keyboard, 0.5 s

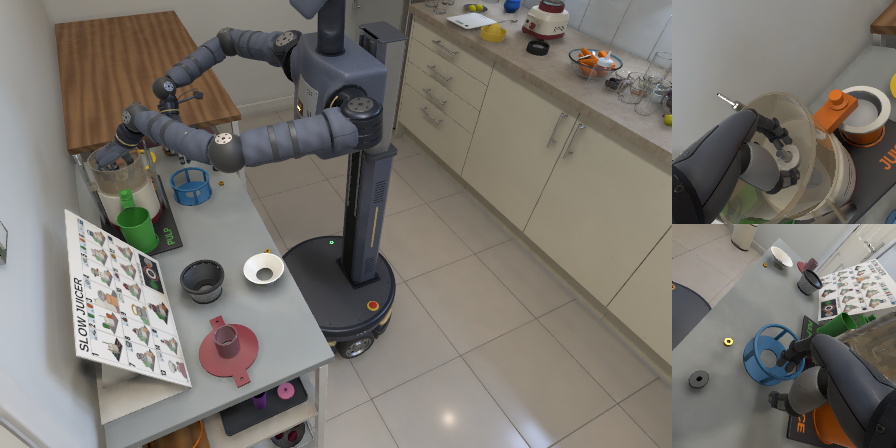R -480 873 1215, 0 100 0, 33 0 -94, 36, tips 15 21 125, 24 72 125, 6 72 126, -10 40 66, -21 39 59. L -604 807 1015, 0 100 3, 98 -1 20, 34, tips 15 -20 125, 24 -68 125, 6 -69 125, -10 -43 56, -22 -42 51. Base. Camera 1718, 3 69 72, 100 -4 0

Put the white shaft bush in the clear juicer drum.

R> x1 L> z23 thumb 0 5 0 index 0 -15 -1 middle 0 -15 0 ring 0 2 7 little 0 1 5
